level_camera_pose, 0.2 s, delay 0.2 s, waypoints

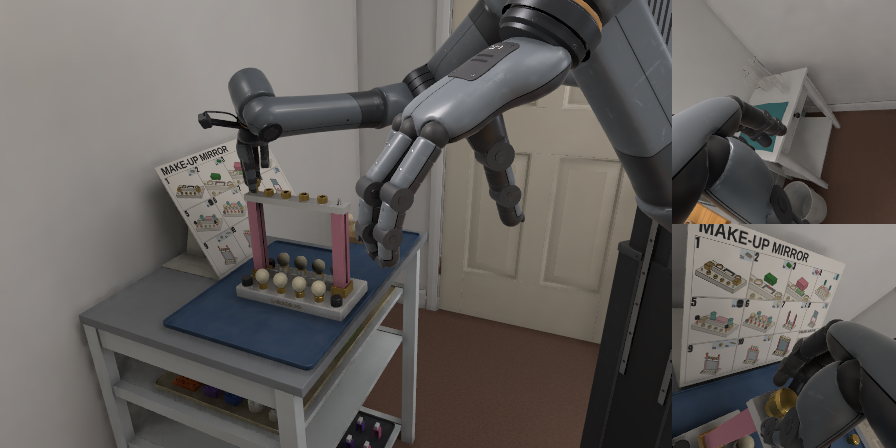R -190 310 997, 0 100 0, -19 0 98, 30, tips 17 23 123, 26 70 125, 6 71 124, -13 40 66. L 78 148 353, 0 100 0, 96 0 28, 96, tips 17 13 122, 29 -106 123, 6 -107 125, -18 -107 121. Camera 1346, -2 38 92, 100 4 0
R453578499500600500481500598030t500500500i500500500m500500500r500500500 L519537338500600500596500528096t500500500i500500500m500500500r500500500

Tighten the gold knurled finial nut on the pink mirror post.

R454578499500600500411500545031t499500500 L520537339500600500596500528096
